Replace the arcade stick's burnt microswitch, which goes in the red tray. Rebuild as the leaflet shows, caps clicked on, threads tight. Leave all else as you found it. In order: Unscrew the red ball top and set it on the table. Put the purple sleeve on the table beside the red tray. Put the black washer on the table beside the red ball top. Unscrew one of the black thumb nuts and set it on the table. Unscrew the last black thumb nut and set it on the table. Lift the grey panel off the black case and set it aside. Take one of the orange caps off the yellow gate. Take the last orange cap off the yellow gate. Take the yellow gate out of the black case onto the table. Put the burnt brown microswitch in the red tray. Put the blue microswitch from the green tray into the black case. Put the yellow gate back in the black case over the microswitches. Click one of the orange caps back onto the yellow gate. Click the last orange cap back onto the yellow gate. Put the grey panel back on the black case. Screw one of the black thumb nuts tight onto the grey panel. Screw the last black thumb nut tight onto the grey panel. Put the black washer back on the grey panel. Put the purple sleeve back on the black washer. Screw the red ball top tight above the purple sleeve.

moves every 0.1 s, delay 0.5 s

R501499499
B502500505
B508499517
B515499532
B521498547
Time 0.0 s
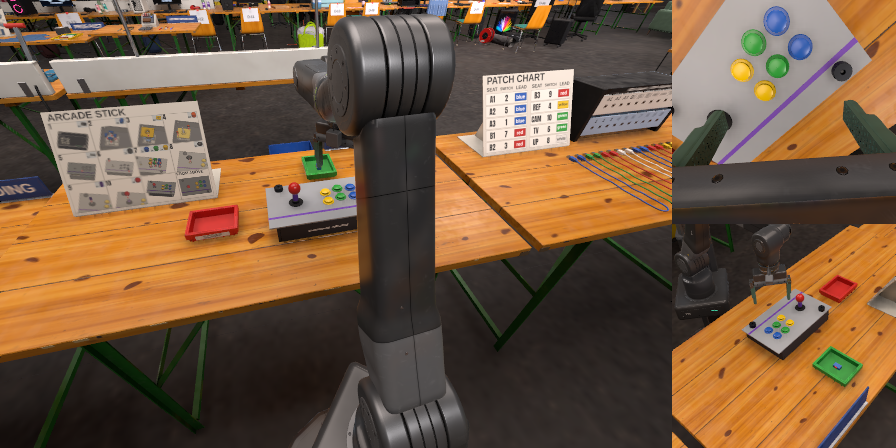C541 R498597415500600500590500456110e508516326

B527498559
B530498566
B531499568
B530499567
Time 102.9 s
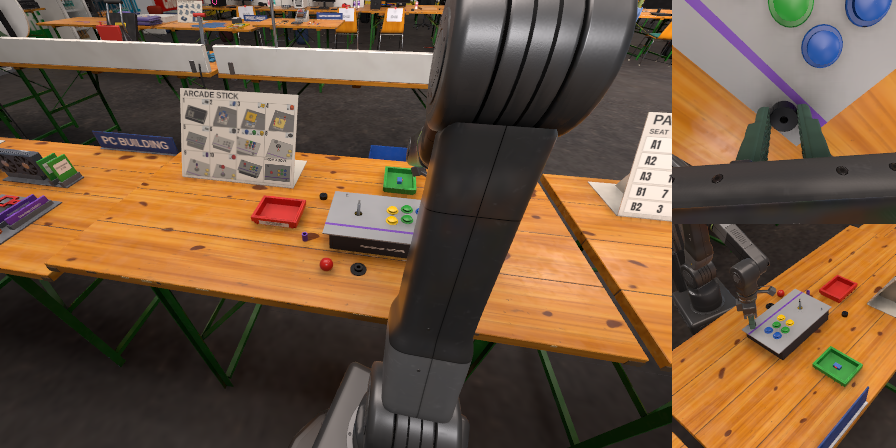C541 R555622377500600500563500578025e526509308

R499500499500450500500
R499500499500450500500
R500500499500450500500
R500499499500454500500
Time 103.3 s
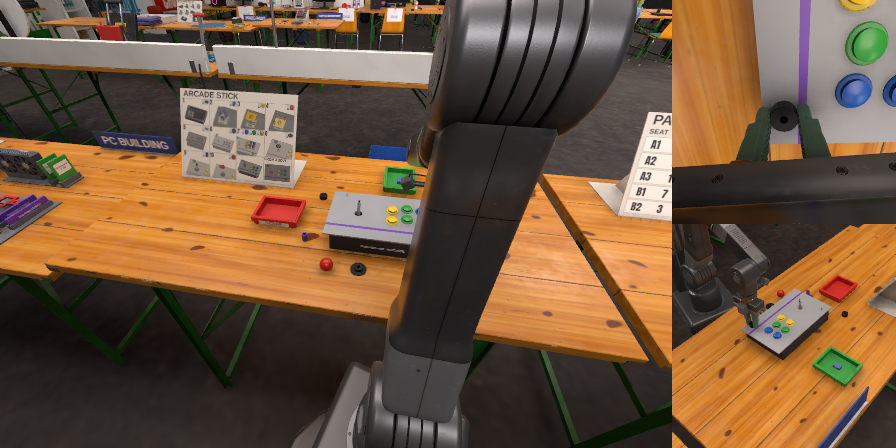C541 R555622377500600500492500600025e526509308

R500497499500471500500
R499496499
hold
hold
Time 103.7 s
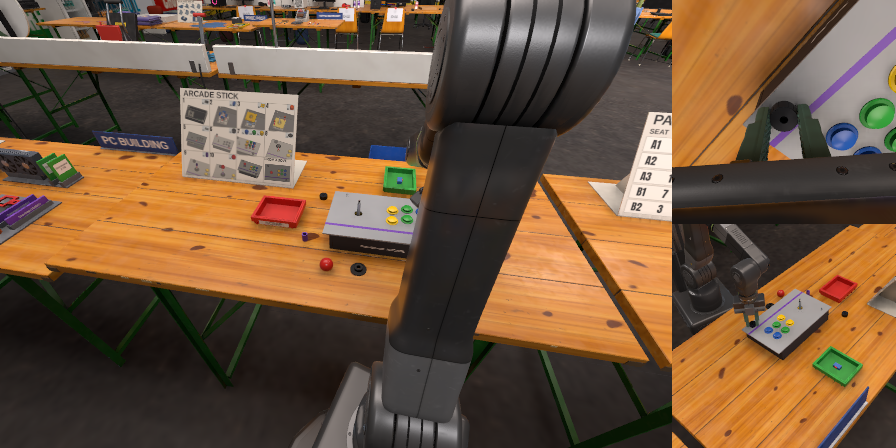C541 R555622377500600500425500566025e526509308

R500499499500500501500
hold
hold
R501489498500501500500
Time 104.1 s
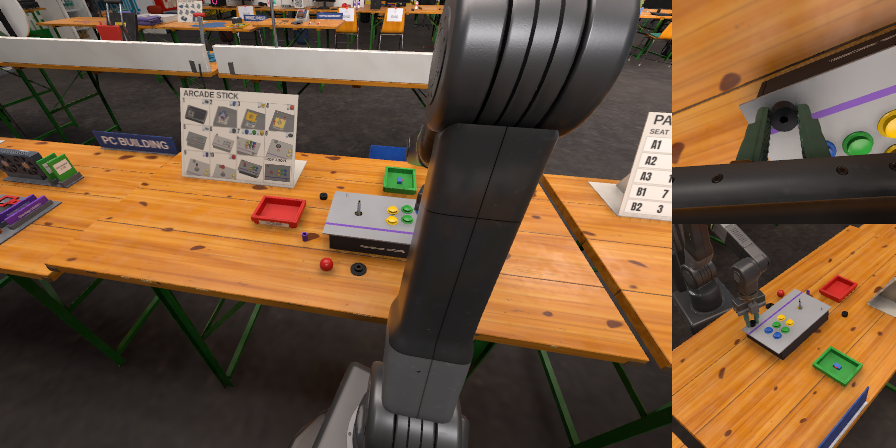C541 R555621377501600500411500545025e526509307

R504480496500504500500
R508483493500518500500
R511492491500533500500
R515498489500543500500
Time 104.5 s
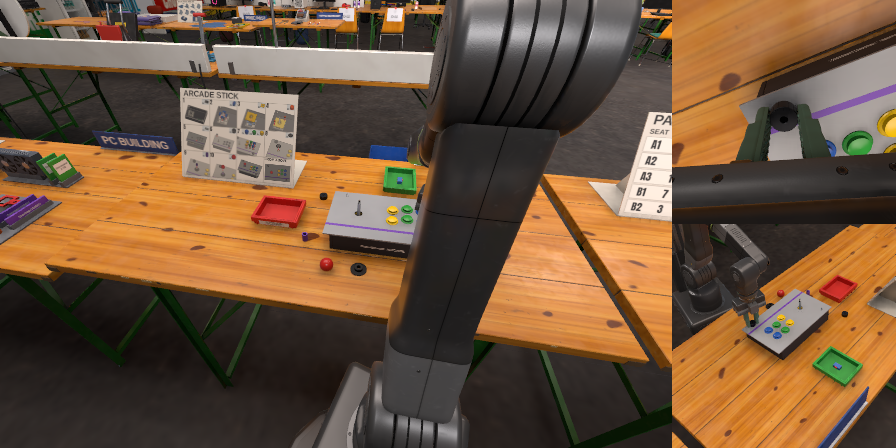C541 R555621376500600500411500545025e526509307

R517499486500547500500
R518500485500548500500
R518500486500548499500
R517502487499549499500
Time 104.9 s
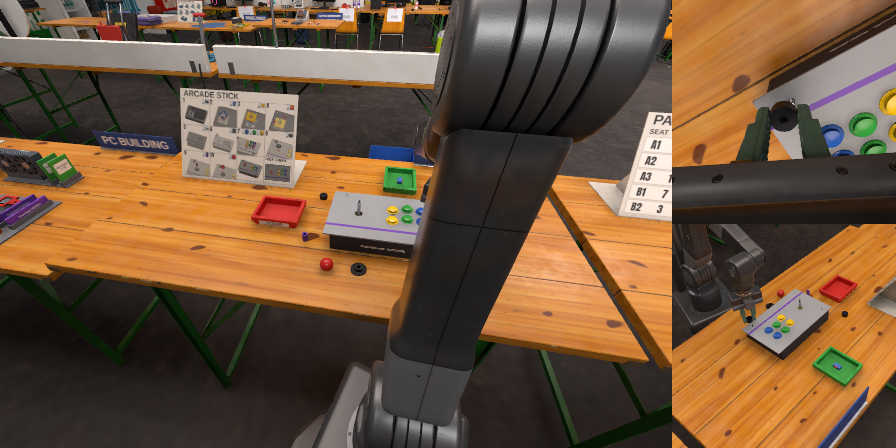C541 R558615374499600500426499567025e526508302

R515504488499549500500
R512506490500547500500
R510509491500542500500
R510517491500526500500
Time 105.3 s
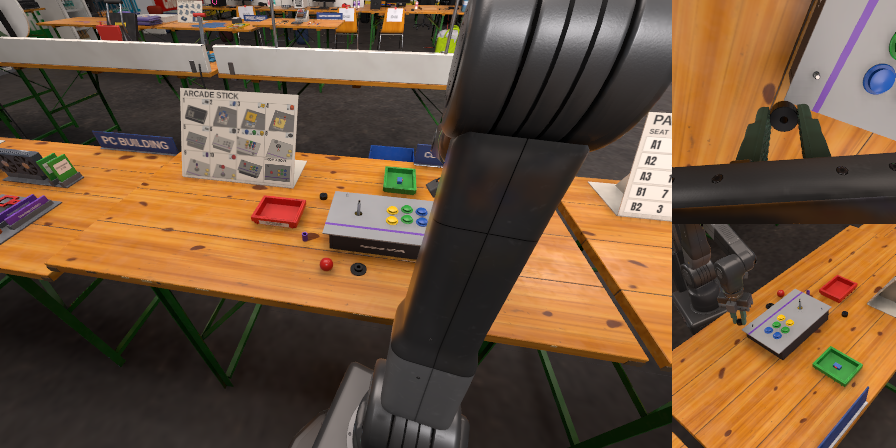C541 R566615368500600501490499599025e527507300

R510526492500509500500
R506531495
R502531498
R500524499
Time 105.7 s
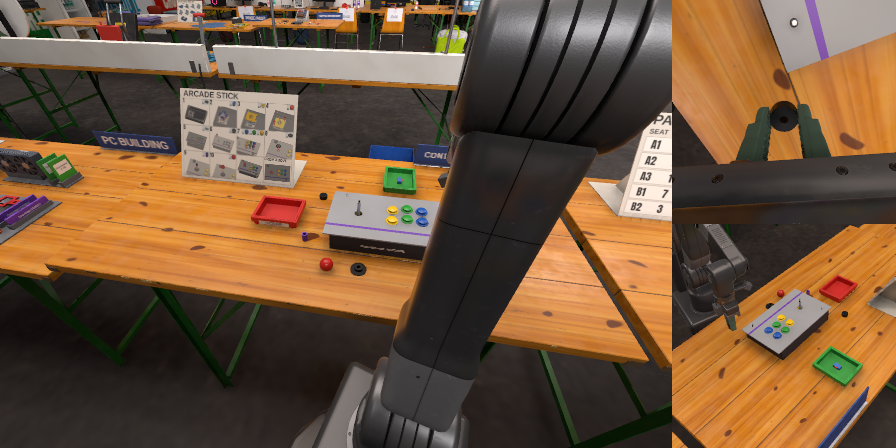C541 R572618364500600500556500583025e529507300

R500517499
R500513499
R500511499500500500515
R499506500500500500513
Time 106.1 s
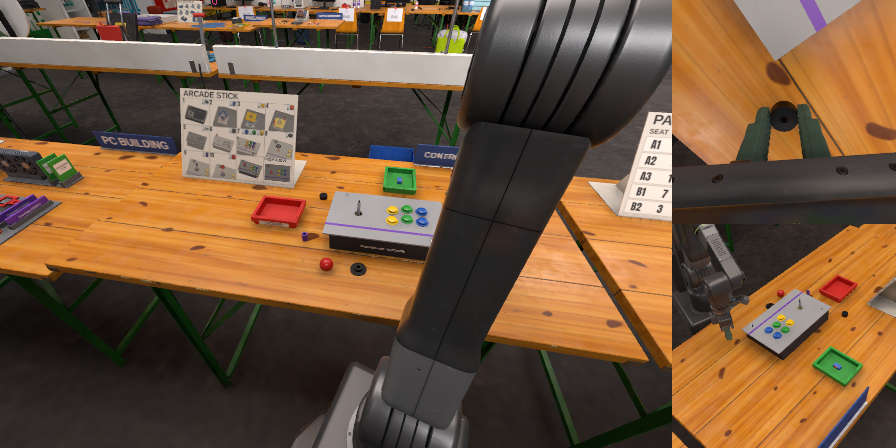C541 R575631362500600500563500578025e533509308

hold
hold
hold
hold
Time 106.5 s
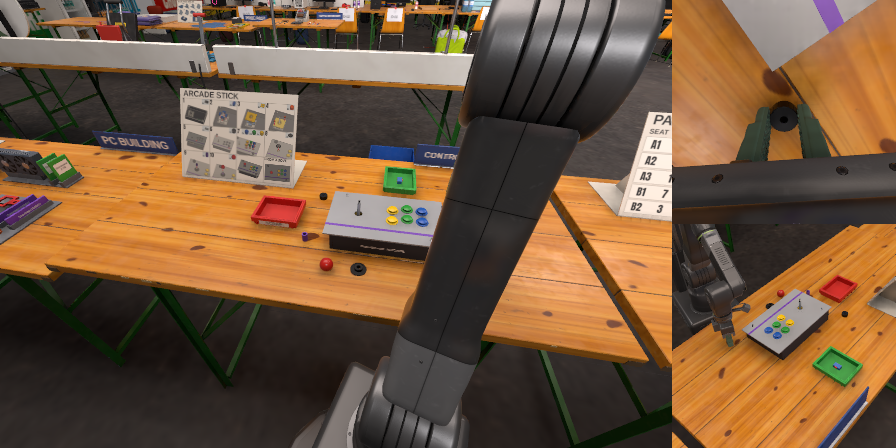C541 R575637362500600500563500578025e535511312

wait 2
R500488499
R500475499
R498463501
R495457505500500500536
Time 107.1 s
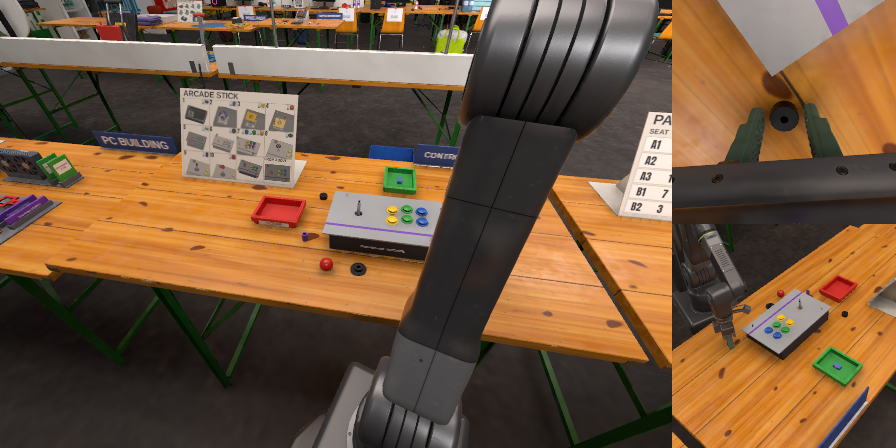C541 R575638362500600500563500578038e535511313

R485460513500495500500
R475467523500490500500
R467478531500488500500
R463487535500487500500
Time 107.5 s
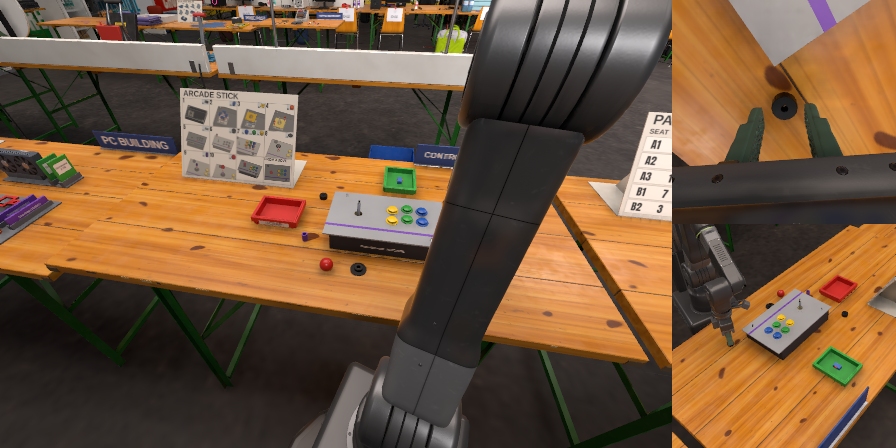C541 R574628362500600500563500578038e532509306

R461491536500486500500
R461492536500486501500
R461492536500486501500
R462493537500486500500
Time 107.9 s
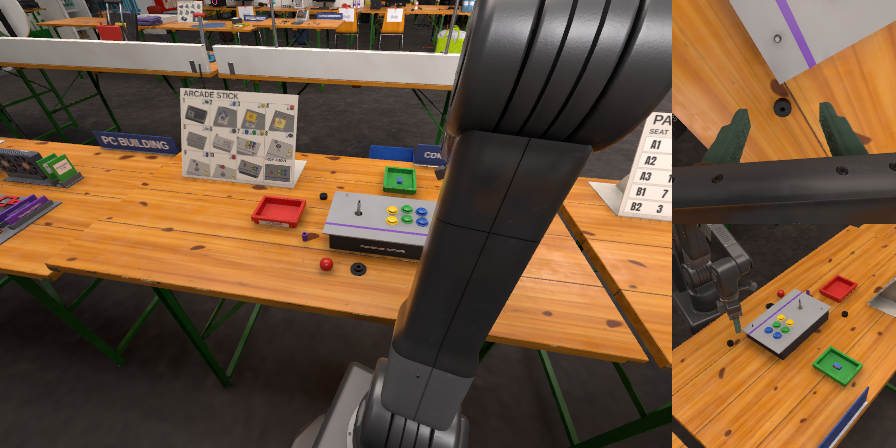C541 R565613371500600500553500585074e527507301

R465496533500487500500
R470501528501488501500
R480509518501492501500
R490515509
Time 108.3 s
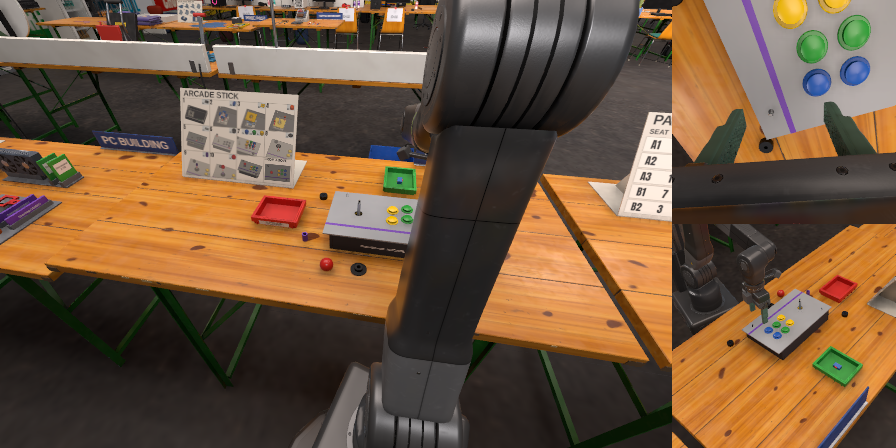C541 R548610387500600500534500594074e524509308

R497511503
hold
hold
hold
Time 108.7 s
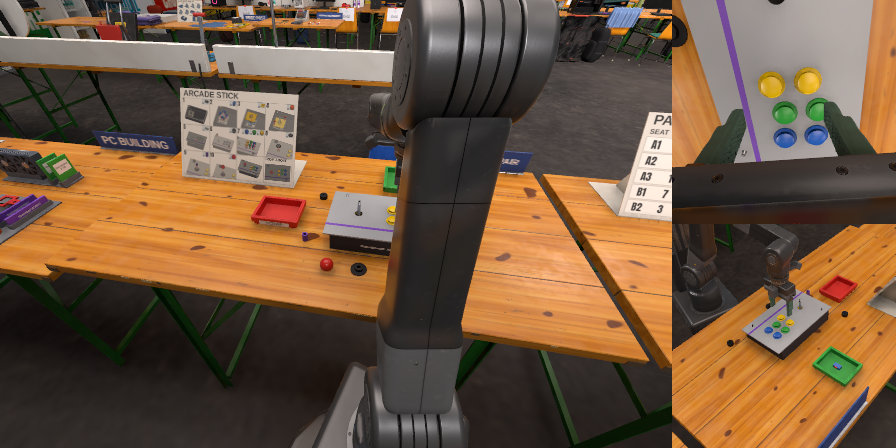C541 R535610399500600500517500598074e521512317

hold
hold
R500510498
R500519498
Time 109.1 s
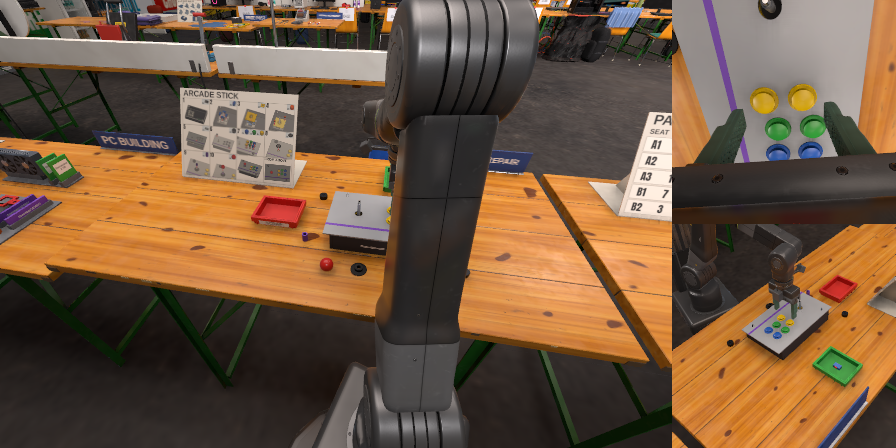C541 R534613400500600500517500599074e520512319

R501518499
R501512499
R500509499
R500508499
R500504499
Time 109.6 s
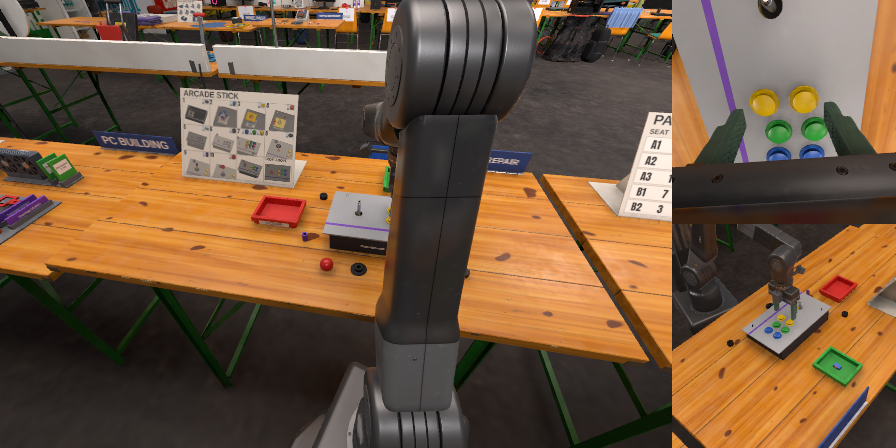C541 R534618400500600500517500599074e520513321

hold
R500500499500500500495
hold
hold
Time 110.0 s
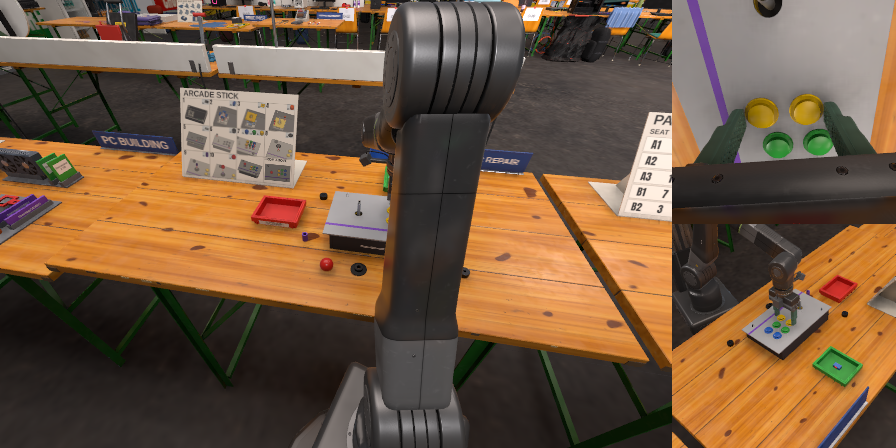C541 R534622400500600500517500599074e520514323

R500500499500500500496
hold
hold
R500496499500500500504
R500490499
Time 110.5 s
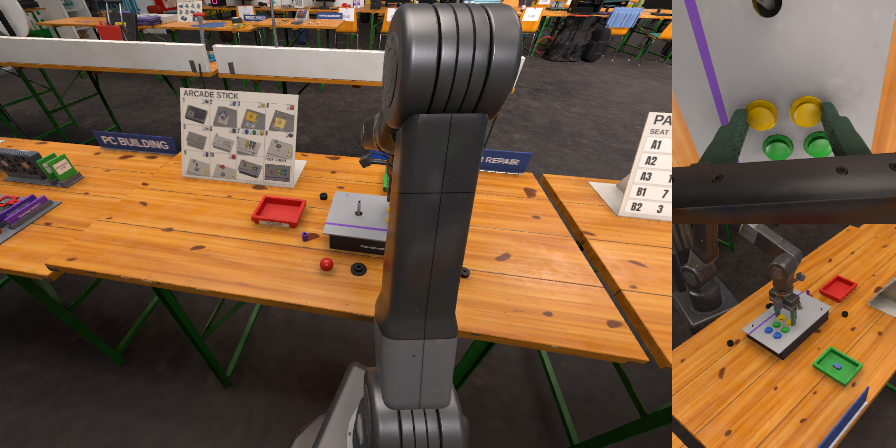C541 R534623400500600500517500599069e520514323

R500483499
R500478499
R500472499
R502469499
R507471498
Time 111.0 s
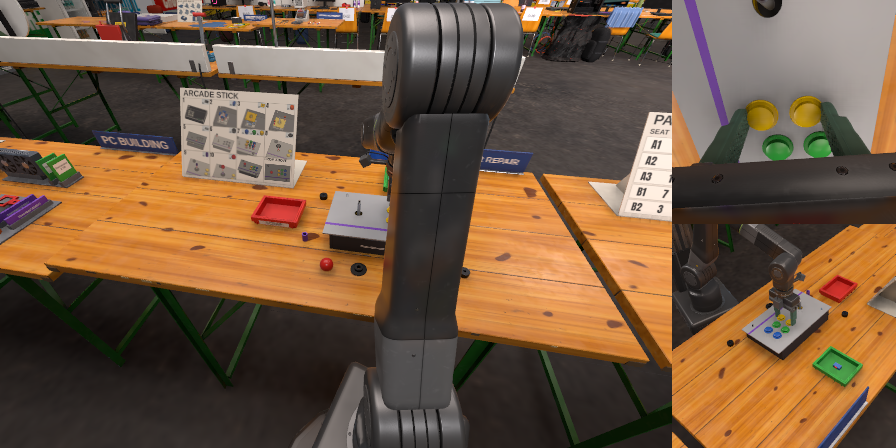C541 R534621400500600500517500599068e520514322

R514476498
R526486499
R537495499
R543498499
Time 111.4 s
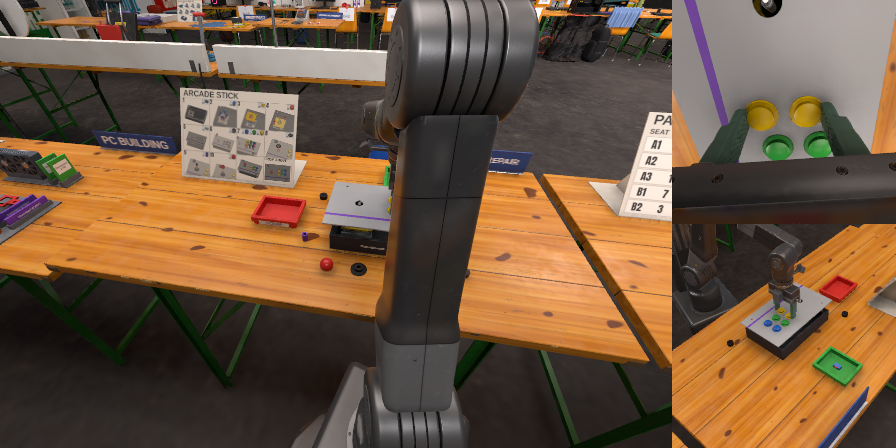C541 R534610400500600500517500599068e520512317

R544499499
R544500499
R544500499
R544501498
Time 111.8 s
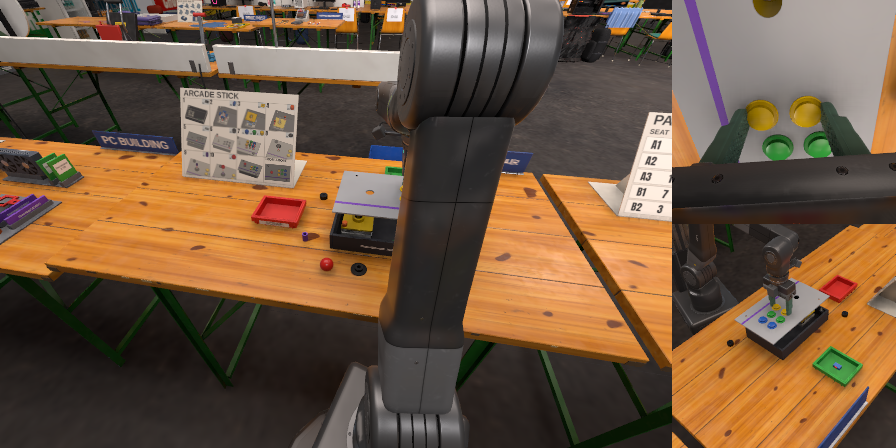C541 R545604400500600500517500599067e524512316

R544502498
R544504499
R543504499
R543504498
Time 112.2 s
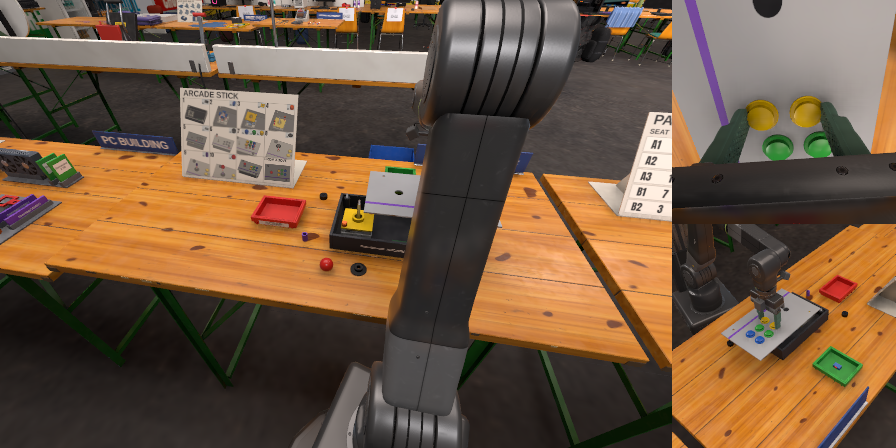C541 R564605400500600500517500599067e530513320

R543504498
R543505499
R543505499
R543505499
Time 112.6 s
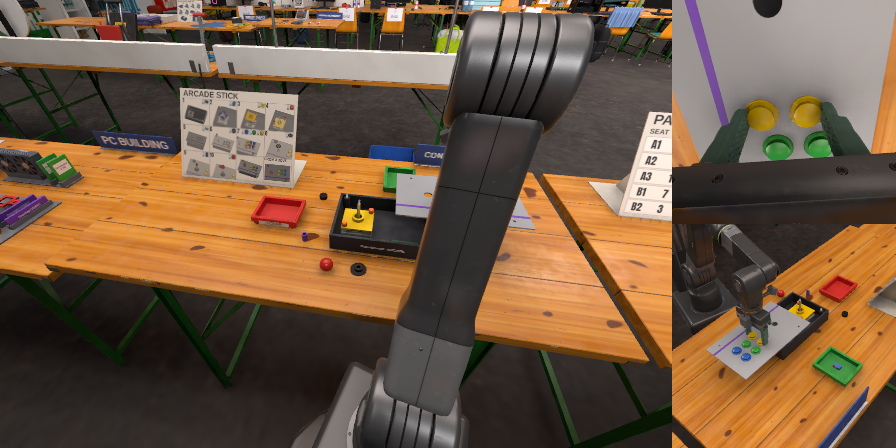C541 R584607400500600500517500599067e538517326

R542507499
R536515499
R528522499
R518527499
